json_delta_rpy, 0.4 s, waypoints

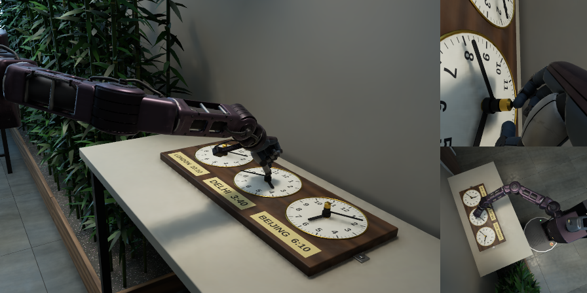R 626 -405 56, 39 -31 -87, 67 74 5, 9, tips 14 24 90, 15 54 90, 6 37 62, -8 34 55, -18 33 50. Base. Camera 10 -1108 474, 51 78 -36, 84 -54 3

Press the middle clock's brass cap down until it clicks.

{"arm": {"position": {"x": -4.4, "y": 0.5, "z": -22.0}, "rotation": {"roll": -0.5, "pitch": 1.8, "yaw": 0.2}, "grip": 0.15, "thumb": {"thumb_x": 0.1, "thumb_y": -0.5, "thumb_z": 0.5}, "index": {"index_x": -1.1, "index_y": 4.3, "index_z": 6.4}, "middle": {"middle_x": 0.0, "middle_y": 0.0, "middle_z": 0.1}, "little": {"little_x": 0.2, "little_y": 0.0, "little_z": 0.1}}, "base": {"forward": 0.1, "left": -0.2, "turn_left": 0.0}}
